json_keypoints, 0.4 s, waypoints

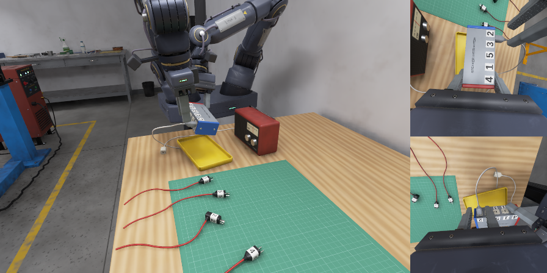R 553 -273 152, -13 11 -99, -99 6 13, 30. L 459 -215 115, 41 -24 -88, -1 -96 26, 60. Camera 1071 -410 344, -85 31 -44, 36 93 -4
{"right": {"points": [568.2, -285.5, 270.4, 577.7, -274.1, 148.8, 528.4, -271.4, 155.4]}, "left": {"points": [409.9, -186.2, 220.6, 459.0, -254.0, 125.6, 459.5, -176.5, 104.5]}}

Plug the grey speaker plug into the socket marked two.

{"right": {"points": [566.2, -319.7, 321.9, 585.1, -314.9, 201.0, 535.9, -307.7, 203.8]}, "left": {"points": [398.5, -209.9, 163.9, 461.9, -248.6, 63.3, 460.2, -178.2, 59.9]}}
